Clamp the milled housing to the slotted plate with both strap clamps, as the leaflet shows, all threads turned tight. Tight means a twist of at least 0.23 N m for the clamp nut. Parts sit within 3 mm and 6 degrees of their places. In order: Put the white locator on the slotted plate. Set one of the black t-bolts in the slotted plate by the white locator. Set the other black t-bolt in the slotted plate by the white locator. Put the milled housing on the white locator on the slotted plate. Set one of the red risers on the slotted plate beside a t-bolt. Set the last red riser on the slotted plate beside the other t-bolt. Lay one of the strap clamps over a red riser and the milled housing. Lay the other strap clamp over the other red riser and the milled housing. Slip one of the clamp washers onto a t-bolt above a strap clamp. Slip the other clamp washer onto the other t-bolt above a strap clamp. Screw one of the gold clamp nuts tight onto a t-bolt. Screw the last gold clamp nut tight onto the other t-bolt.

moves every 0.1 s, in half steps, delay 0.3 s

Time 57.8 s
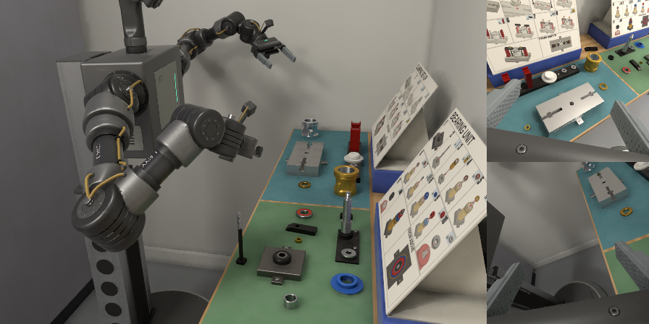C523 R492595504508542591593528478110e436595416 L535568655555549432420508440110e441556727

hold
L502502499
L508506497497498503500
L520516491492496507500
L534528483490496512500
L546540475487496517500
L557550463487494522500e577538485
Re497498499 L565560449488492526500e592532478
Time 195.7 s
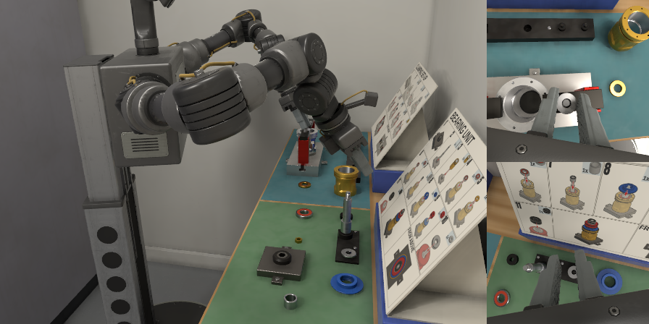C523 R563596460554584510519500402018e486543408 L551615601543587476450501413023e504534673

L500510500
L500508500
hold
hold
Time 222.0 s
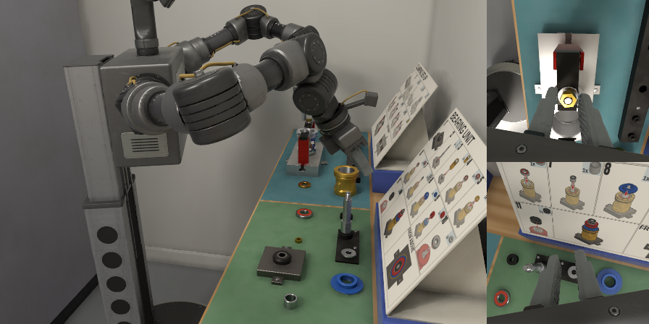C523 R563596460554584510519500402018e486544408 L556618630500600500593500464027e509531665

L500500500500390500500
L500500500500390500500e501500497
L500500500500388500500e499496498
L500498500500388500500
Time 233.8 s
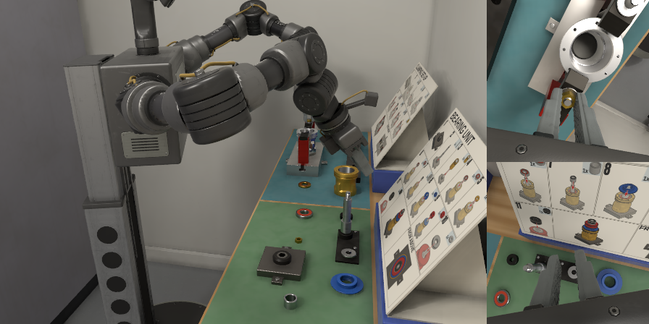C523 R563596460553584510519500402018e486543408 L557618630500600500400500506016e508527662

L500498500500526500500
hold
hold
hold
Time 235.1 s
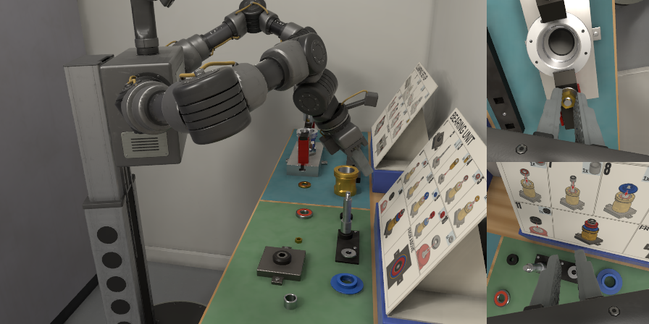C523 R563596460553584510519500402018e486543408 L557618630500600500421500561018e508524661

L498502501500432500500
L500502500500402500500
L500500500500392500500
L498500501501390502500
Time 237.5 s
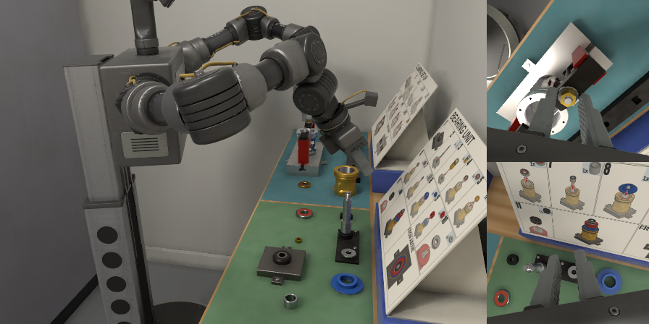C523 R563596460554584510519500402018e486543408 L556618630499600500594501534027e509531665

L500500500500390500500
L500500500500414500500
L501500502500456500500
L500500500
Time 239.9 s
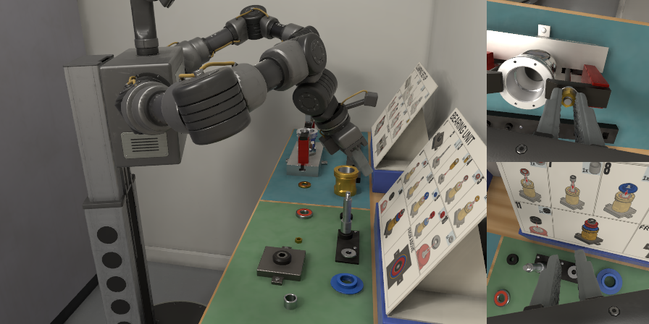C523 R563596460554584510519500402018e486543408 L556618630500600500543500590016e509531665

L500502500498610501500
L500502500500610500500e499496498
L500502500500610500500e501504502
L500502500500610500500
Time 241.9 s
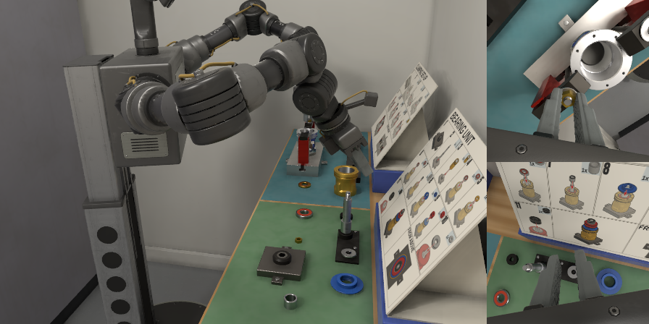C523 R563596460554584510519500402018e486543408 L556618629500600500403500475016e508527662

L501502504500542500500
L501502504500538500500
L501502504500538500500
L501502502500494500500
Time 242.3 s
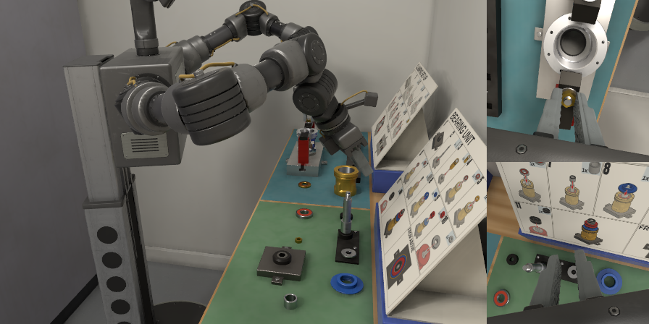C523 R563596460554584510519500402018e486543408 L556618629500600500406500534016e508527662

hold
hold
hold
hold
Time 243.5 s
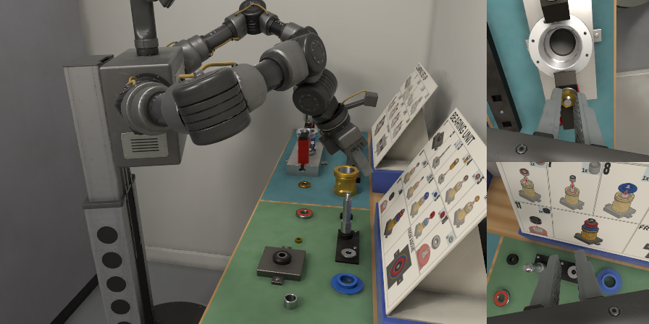C523 R563596460554584510519500402018e486543408 L556618629499600500419499559016e508526662

hold
hold
hold
L500498500
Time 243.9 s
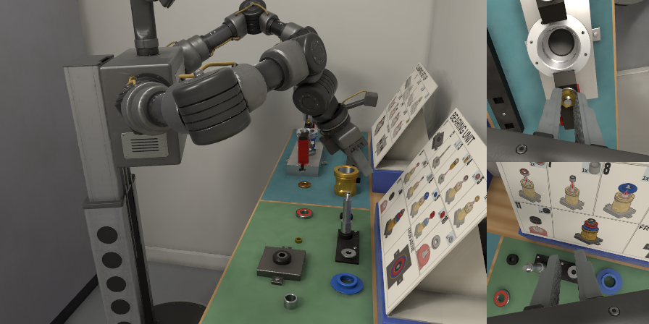C523 R563596460554584510519500402018e486543408 L556618629499600500420499561017e508525661

L499484498
L499470498500496500500
L500468500500488500500
L500476500500482500500
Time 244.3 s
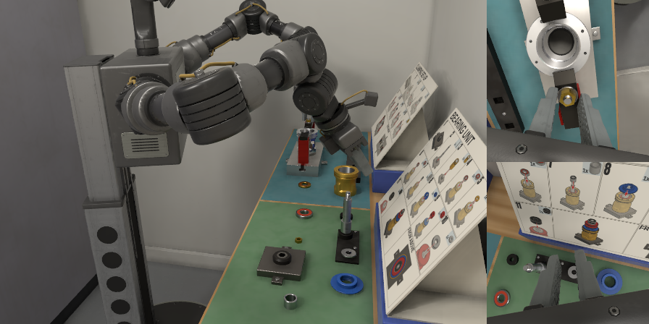C523 R563596460554584510519500402018e486543408 L556618630499600500421499561026e508525662

L500482500500478500500
L501482502500478500500
L501482502500478500500
L500482500500478500500
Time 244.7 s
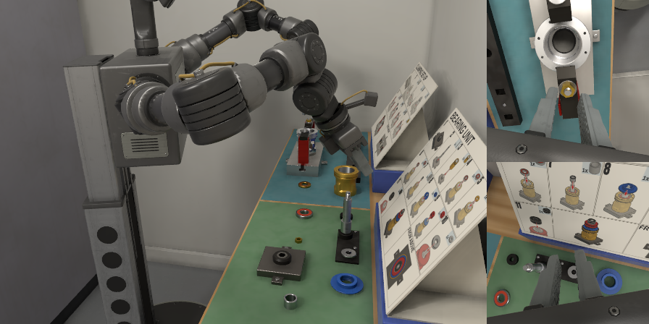C523 R563596460554584510519500402018e486543408 L556612629500600500416500554026e507523661

L499484498500480500500
L500486500500484500500
L500492500500490500500
hold
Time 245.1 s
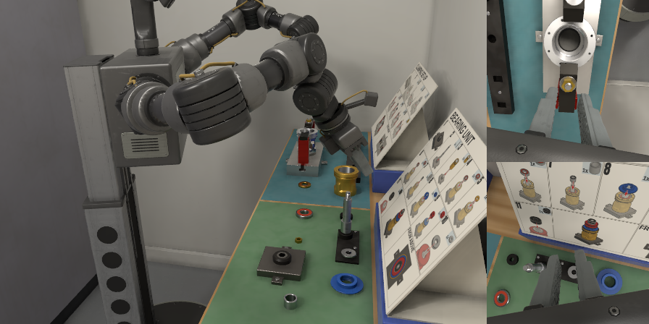C523 R563596460554584510519500402018e486543408 L557608630500600500408500539026e506521661

hold
R492510507497492503504
R483522512493482509510
R477532519490474512500e508496506
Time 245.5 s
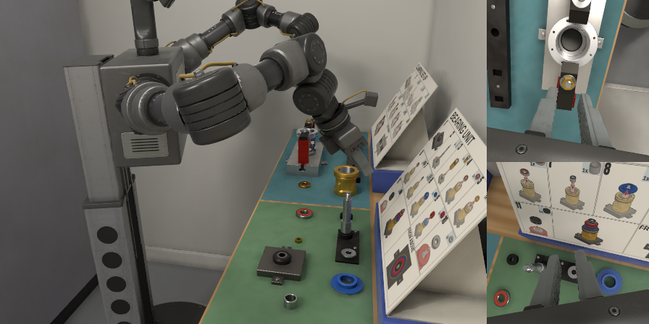C523 R563596460554584510519500402018e486543408 L557607630500600500406500533026e506521661

R472536523490470512505e507488508
R468540524488468515500
R466542523488470515503
R465546525488468515500
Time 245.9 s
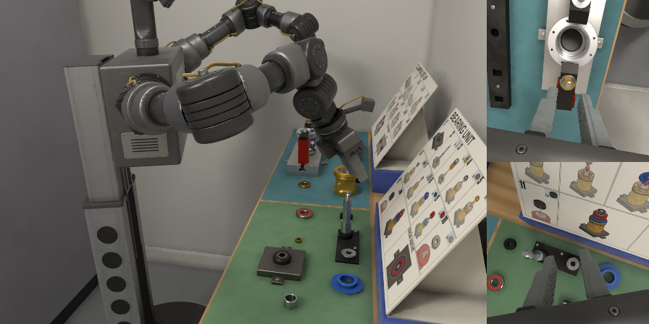C523 R559601463546588513533496406033e488543409 L557607629500600500406500533026e506521661

R463548528488468515500
R458554532488468515500
R453560536488468515500
R451562535488468515500
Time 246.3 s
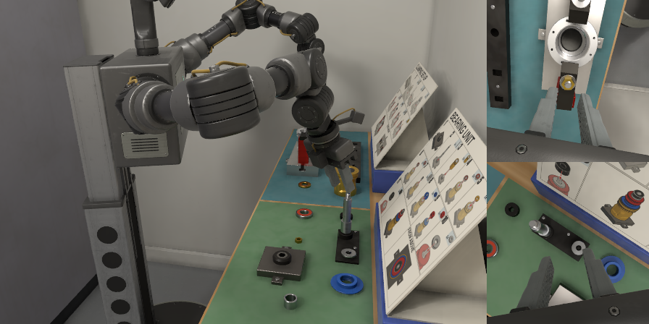C523 R552610468534593514554493416036e491543411 L557607630500600500406500534026e506521661

R454558531488468515500e535504528
R459550528488468515500
R463544526488468515500e538496535
R466540523488468515500e541492543
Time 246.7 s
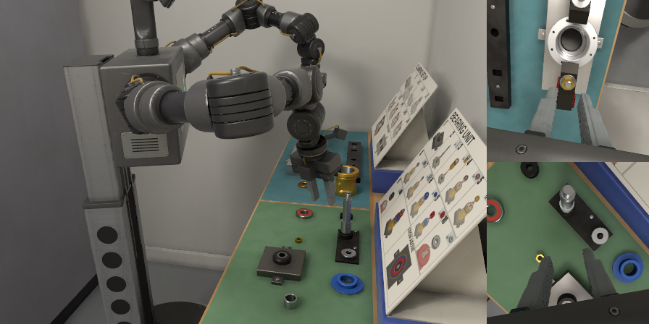C523 R542623475521597512573493432036e497545415 L557607630500600500406500534026e506521661

R469538520488468515500e540496541
R470542517488470513500e540504541
R474544516490474512500
R483544511493482509500
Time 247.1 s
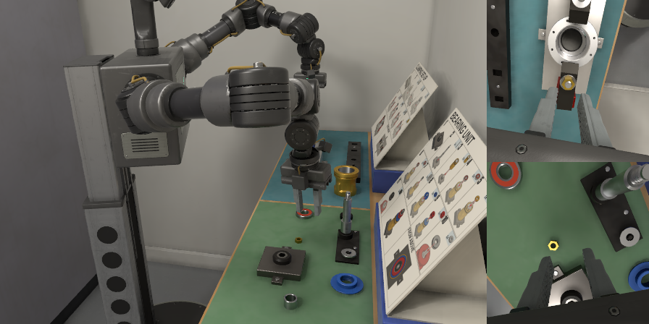C523 R535632480508599506587496452036e505544422 L557607630500600500406500534026e506521661

R491538505
R496528501
R498514501500500500500
L498500501
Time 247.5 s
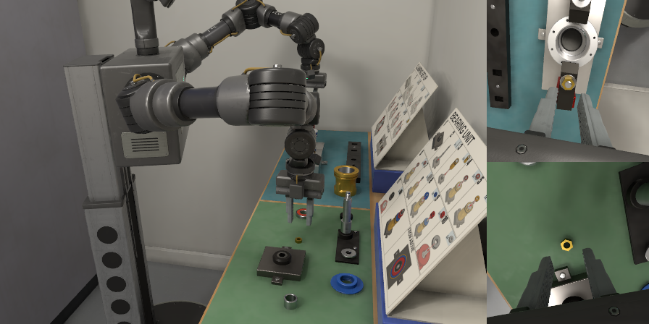C523 R530641483500600500594500466036e513547430 L557607630500600500406500534026e506521661

hold
hold
hold
hold
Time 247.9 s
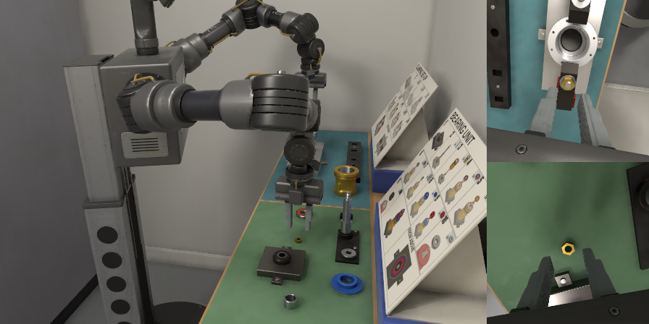C523 R530644483500600500594500467036e514550431 L556607630500600500406500534026e506521661

R499516496
R499532496500500500496
R499534496
R501530497500500500493
R500526500
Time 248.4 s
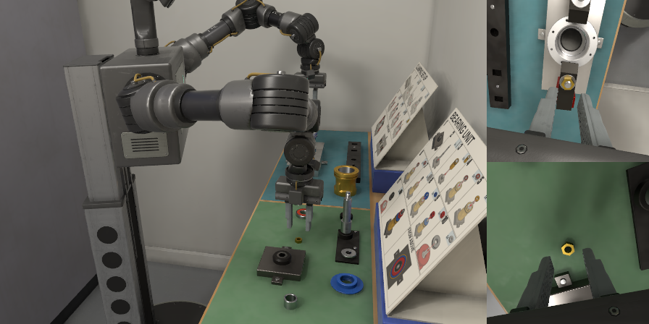C523 R530645483500600500594500467036e514550431 L556607630500600500406500534026e506521662

R498524501
R498514501
R500506500
hold
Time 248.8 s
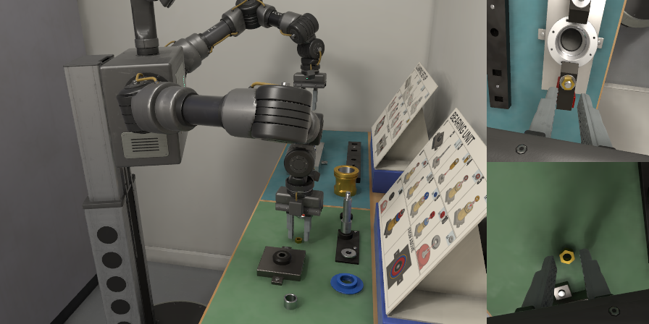C523 R530652482500600500594500467029e515555431 L556607630500600500406500534026e506521662

R500500500500500500497
hold
hold
R500498500500500500473
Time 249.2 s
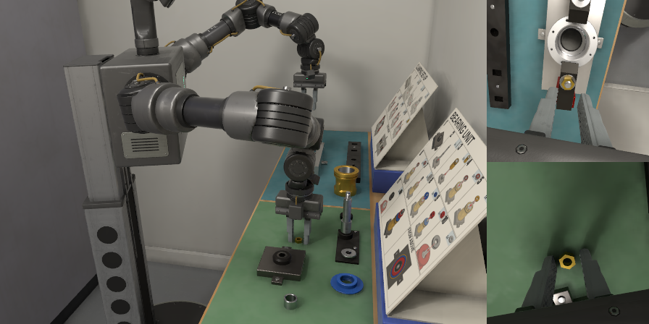C523 R530654483500600500594500467029e515557431 L556607630500600500406500534026e506521662

hold
hold
hold
hold
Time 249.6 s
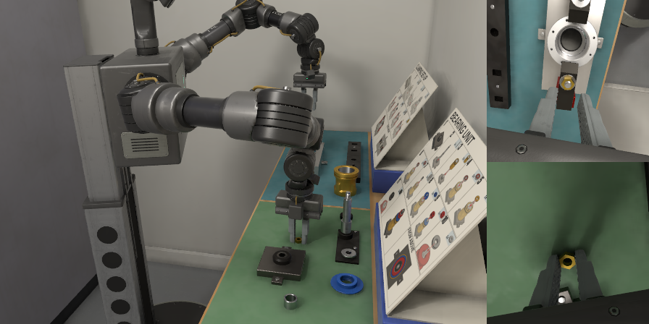C523 R530654483500600500594500467016e515557431 L556607630500600500406500534026e506521661

R500484500
R500468500
R498454501
R498448501
R500448500500500500500e490460497
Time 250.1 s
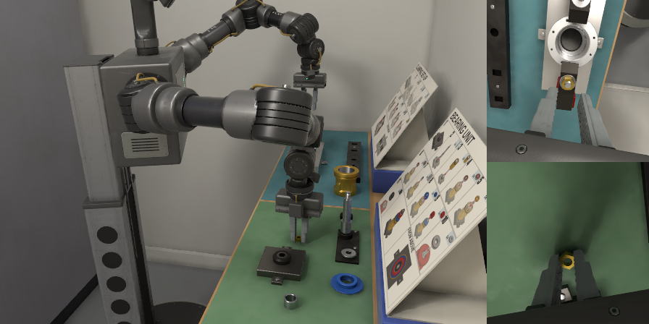C523 R530652483500600500594500467015e515556431 L557607630500600500406500534026e506521661

R500454500
R500472500
R500490500
hold
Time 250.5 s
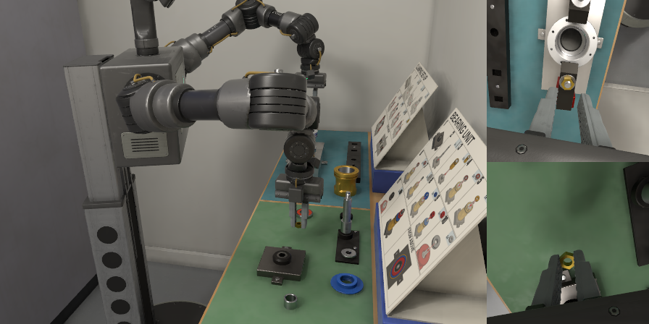C523 R530641483500600500594500467015e513549430 L556607630500600500406500534026e506521661

hold
B500500504
B500500516
B500500533
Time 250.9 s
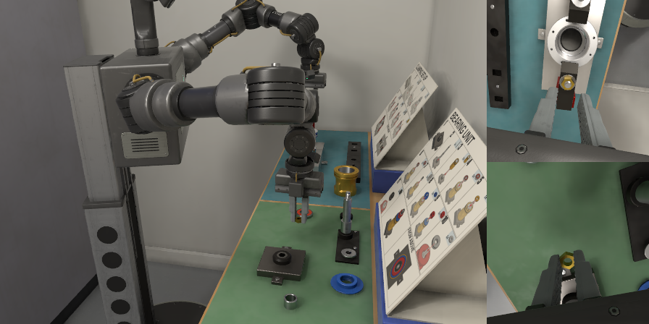C523 R530639482500600500594500467015e512546430 L556607630500600500406500534026e506521661

R499498504 L498500505 B500500549
R500498506 B500500560
R500498506 L498500507 B500500564
L499500503 B500500564
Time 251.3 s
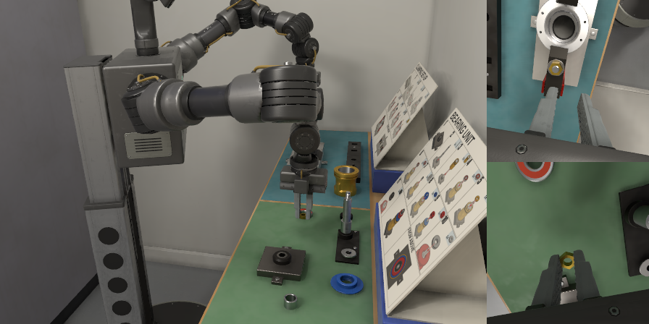C523 R534639490500600500596500473015e518546434 L551607638500600500404499527026e500521665

B500500560
B500500549
B500500536
L501500497 B500500518
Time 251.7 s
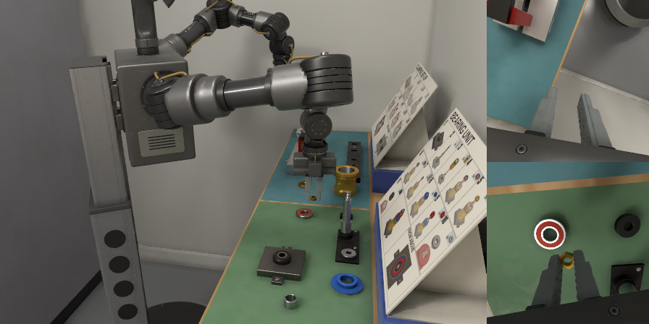C523 R544639514500600500600500492015e539546456 L531607663500600500400500508026e477521679

R501500496
L504498494
L502498495
hold
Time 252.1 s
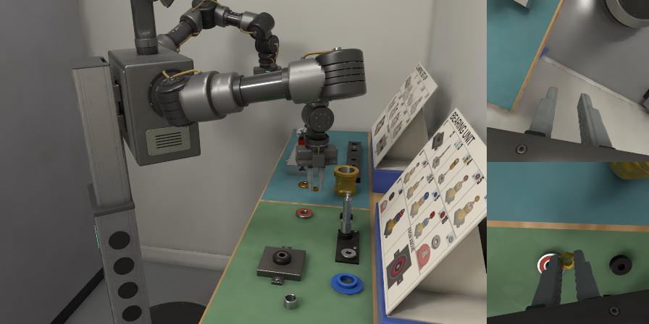C523 R547639526500600500600500501015e549546470 L521607673500600499400500499026e462521685

hold
R498500501
hold
hold
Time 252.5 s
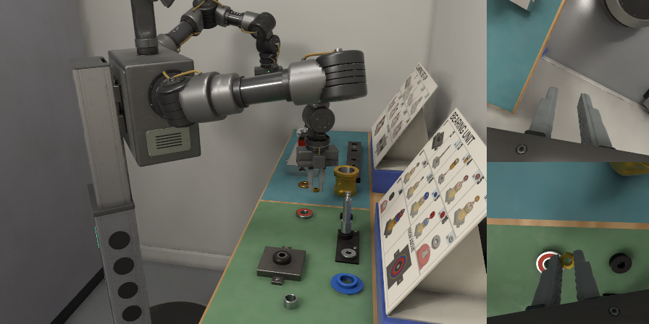C523 R547639525500600500600500501015e549546469 L522607672500600500400500499026e463521685

hold
hold
R504490522502492495500
R509480543504482488500
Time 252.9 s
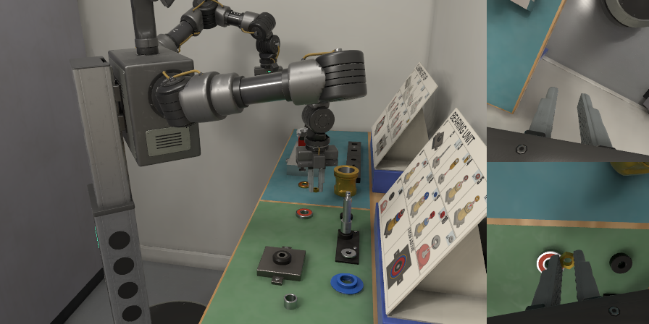C523 R547639525500600500600500501015e549546469 L521607672500600500400500499026e463521685

R516472562504474482500
R517468572505470479500
R518464581508468480500
R516462586508466480500
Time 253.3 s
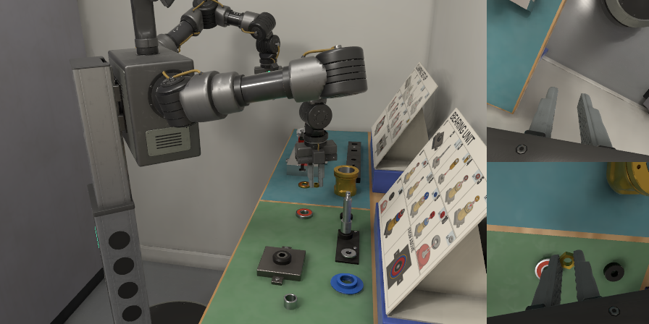C523 R548636531506600502599494509015e550545472 L521607672500600500400500499026e463521685

R515460590506466481500e503470567
R514456597507468483500e499466568
R509454601505470490500e495468570
R504454600502472495500
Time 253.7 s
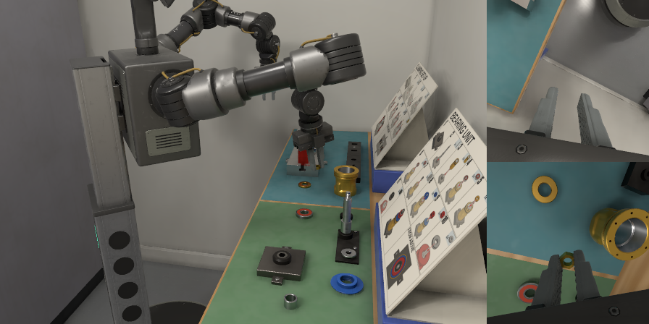C523 R552629548519598510592479532015e551540485 L521607672500600500400500499026e463521685

R500452602497472499500
R497452599495470504500
R494454591490468508500
R491458582487468511500
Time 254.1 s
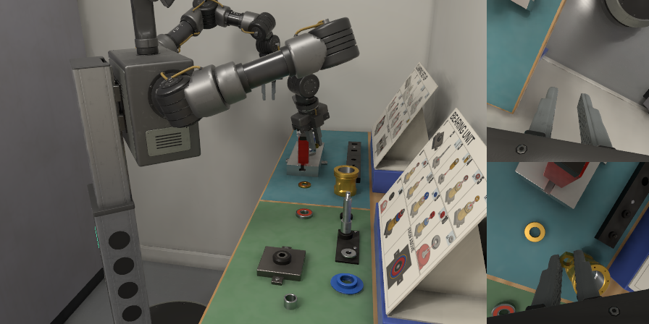C523 R553619569522596516582473550015e550533500 L521607672500600500400500499026e463521685

R489464570485468512500e466466584
R491466563483468512500e456456586
R493466558483468512500e451462590
R494472553485470512500
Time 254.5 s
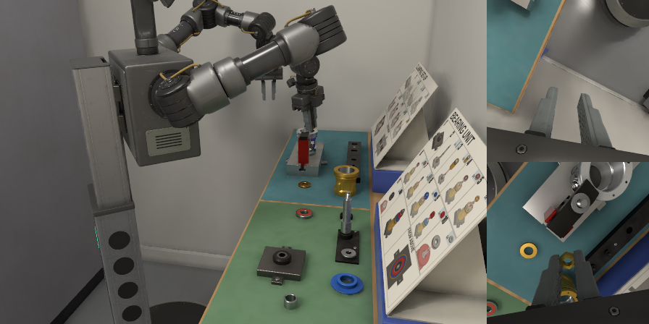C523 R552610588512598512569483570015e546528518 L521607672500600500400500499026e463521685

R495496538490478508500
R499516520493488505500
R500522506
R500512500
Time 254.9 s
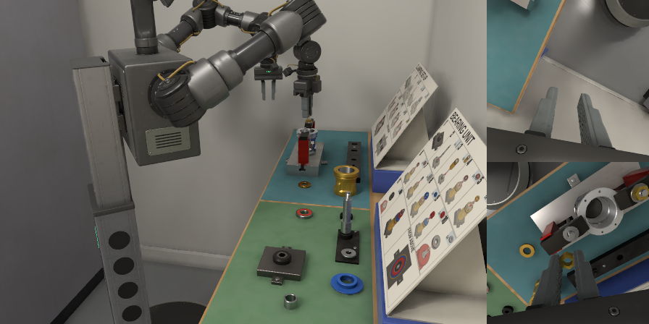C523 R550604600502600502553497585015e537521536 L521607672500600500400500499026e463521685

R500504500500498500500
hold
hold
hold
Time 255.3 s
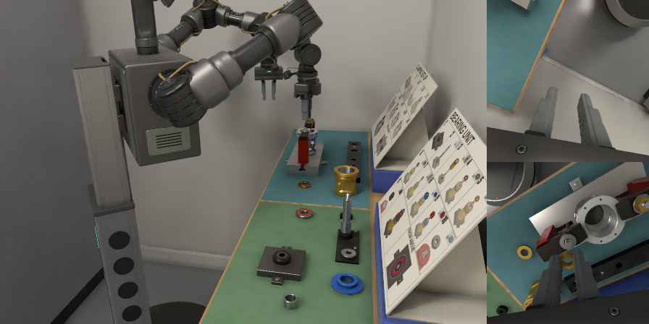C523 R550608601500600500550500587015e535523542 L522607672500600500400500499026e463521685

R499500498
hold
hold
R497516503501500502500
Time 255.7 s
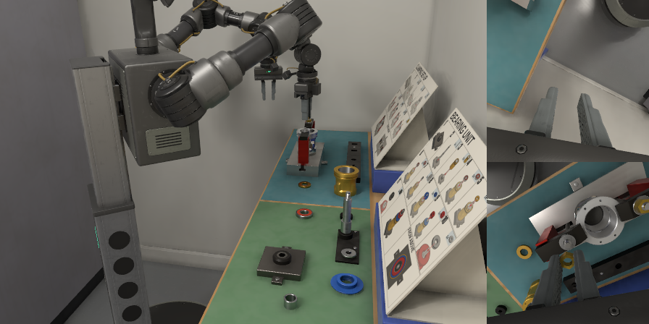C523 R550608601500600500549500587015e535523542 L521607672500600500400500499026e463521685

R495532504
R497534503
R499524503
R498514501
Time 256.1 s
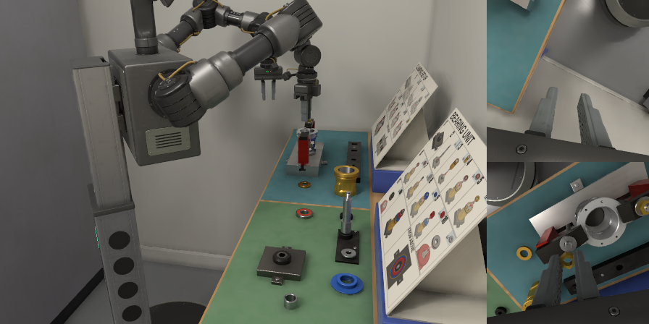C523 R549610602500600500549500587015e535524542 L521607672500600500400500499026e463521685

hold
hold
hold
hold
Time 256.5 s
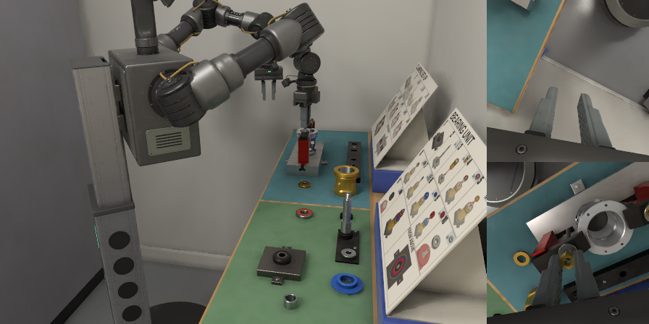C523 R549614602499600500549500587015e537527543 L521607672500600500400500499026e463521685

R502502499
R503504501501500502500
hold
R500504500
R499506498
hold
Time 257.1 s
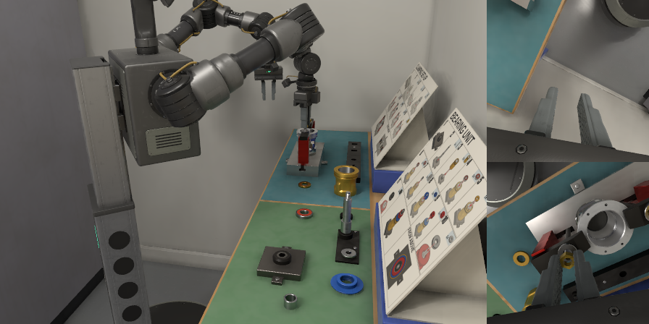C523 R550615602499600500549500587015e537528543 L521607672500600500400500499026e463521685

R500504500
R498504501
R498506501
R500506500
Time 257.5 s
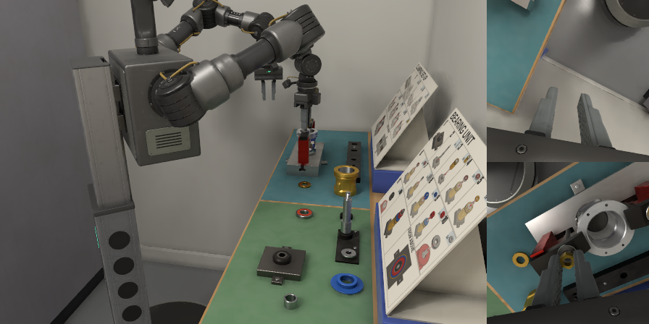C523 R550616602499600501549500587015e537528543 L521607672500600500400500499026e463521685

R500506500
hold
hold
R500504500500546500500
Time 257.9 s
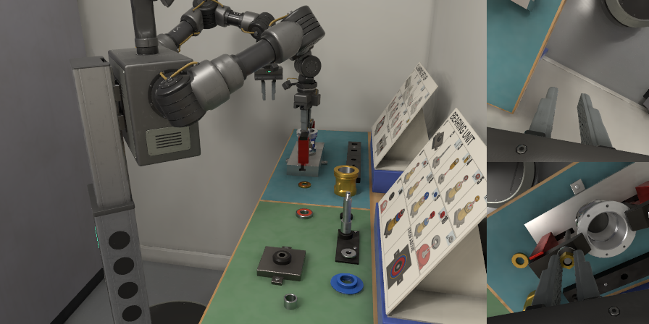C523 R550617602499600500549500587015e537529543 L521607672500600500400500499026e463521685

R500504500500590500500
R500504500499608503500e506512498
R499504498499610503500e500502500
R499504498498610501500e500502500
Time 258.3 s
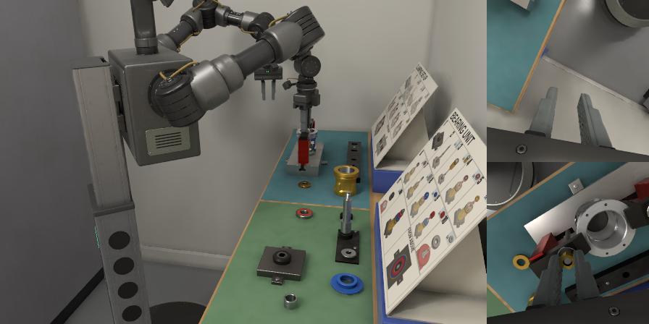C523 R549617602499600500559500581015e538530543 L521607672500600500400500499026e463521685

R499504498498610501500e500502500
R500504500498610501500e501502497
R499504498498612501500e500500500
R499504498498612501500e500500500
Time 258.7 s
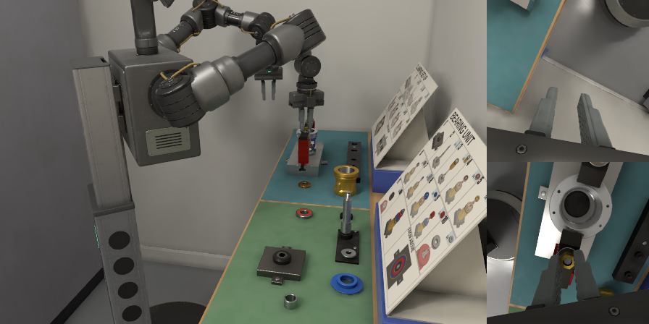C523 R550617602499600500599501515015e538531543 L521607672500600500400500499026e463521685

R499504498498610501500e502504499
R500504500498610501500e500502500
R500504500499610503500e501504502
R499504498499610503500e500502500
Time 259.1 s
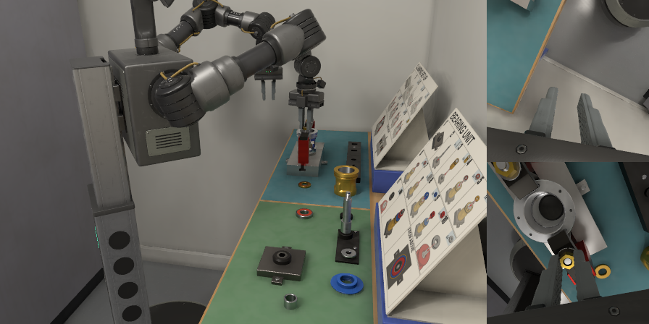C523 R549617602499600501580501439015e538531543 L521607672500600500400500499026e463521685

R499504498498610501500e500500500
R499506498498612501500e501504502
R499506498499612503500e501502502
R499504498499610503500e500502500
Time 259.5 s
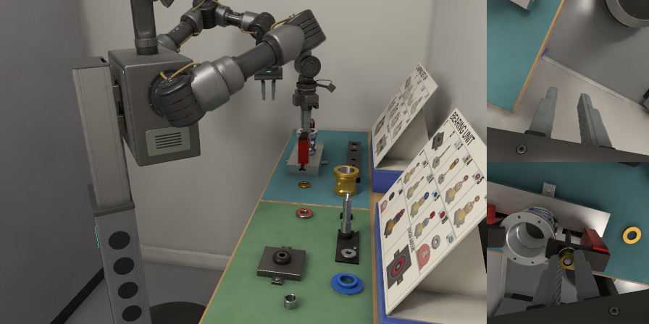C523 R550617602499600501513501401015e538531543 L521607672500600500400500499026e463521685

R499506498499610503500e501502502
R499506498499610503500e501502502
R499506498499610503500e503506501
R499506498498610501500e501504502
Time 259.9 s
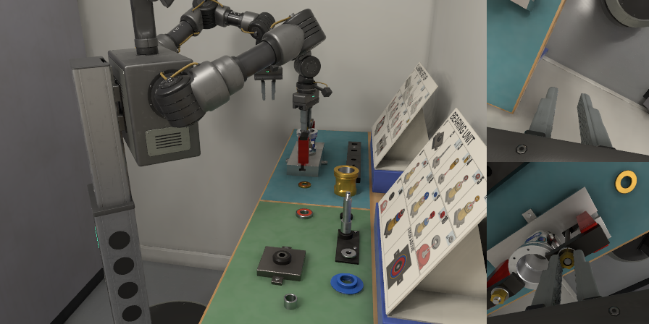C523 R550617602499600501437500422015e538531543 L521607672500600500400500499026e463521685

R499506498499612503500e501502502
R499506498499610503500e501504502
R499506498499610503500e503508501
R499506498499610503500e503506501
